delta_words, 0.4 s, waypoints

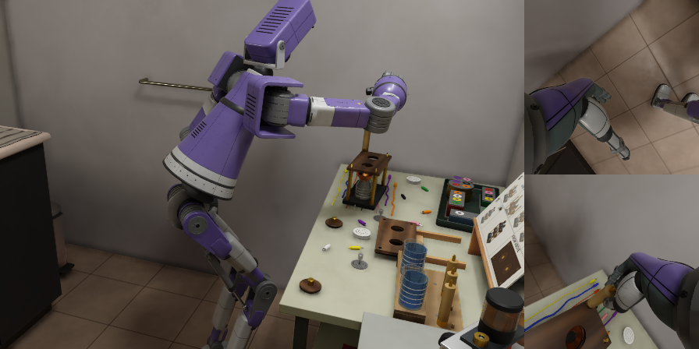R 446 497 1835, 0 100 0, -19 1 98, 15, tips 14 29 124, 24 62 126, 6 56 124, -10 41 58. L -199 1027 1923, -25 59 -76, -7 -80 -60, 96, tips 15 12 123, 21 -106 124, 4 -106 125, -13 -107 122. Base. Camera 1512, 2 37 93, 100 -5 0

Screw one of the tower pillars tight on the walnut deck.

R left 1 away 1 cw 47 close 14t504517495i498491497m500496498r500501498 L right 1 away 1 tipaway 0 B500500500
